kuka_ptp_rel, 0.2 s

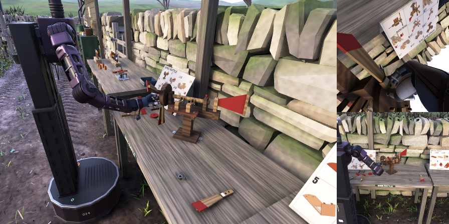R joints 14 41 -50 79 -92 -50 44, 537 -294 186, 74 -64 21, 65 76 1, 11, tips 10 24 104, 18 48 105, 5 49 105, -9 36 47, -19 35 43. Torso joints 808. Base. Camera 228 -1252 617, 31 84 -44, 94 -33 3

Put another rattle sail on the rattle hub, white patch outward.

PTP_REL {A1 0.23, A2 -0.15, A3 -0.07, A4 -0.46, A5 -0.14, A6 0.13, A7 0.29}
GRIP(0.6)
